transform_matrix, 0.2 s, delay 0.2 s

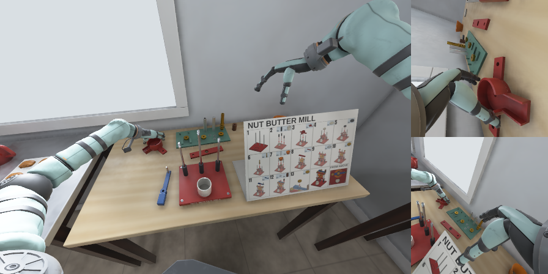R 581 -66 1183, -24 31 -92, 74 67 3, 81, tips 13 -10 103, 18 89 104, 3 90 105. L 589 428 881, 39 26 -88, -56 83 0, 81, tips 13 10 104, 20 -88 104, 5 -88 105. Base. Head 14 35. Camera 147 23 1373, 71 20 -67, 24 -97 -3
right matrix: -0.625 0.743 -0.238 0.581 0.678 0.668 0.306 -0.066 0.386 0.030 -0.922 1.183; gripper: 0.081; thumb: 0.013 -0.010 0.103; index: 0.018 0.089 0.104; middle: 0.003 0.090 0.105
left matrix: -0.731 -0.562 0.388 0.589 -0.498 0.827 0.260 0.428 -0.467 -0.003 -0.884 0.881; gripper: 0.081; thumb: 0.013 0.010 0.104; index: 0.020 -0.088 0.104; middle: 0.005 -0.088 0.105
base: 0.000 0.000 0.000
head: 0.245 0.608

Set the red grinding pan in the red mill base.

right matrix: -0.625 0.743 -0.239 0.581 0.678 0.668 0.306 -0.066 0.387 0.030 -0.921 1.183
left matrix: -0.731 -0.561 0.389 0.588 -0.497 0.827 0.262 0.429 -0.468 -0.002 -0.883 0.867
head: 0.247 0.609
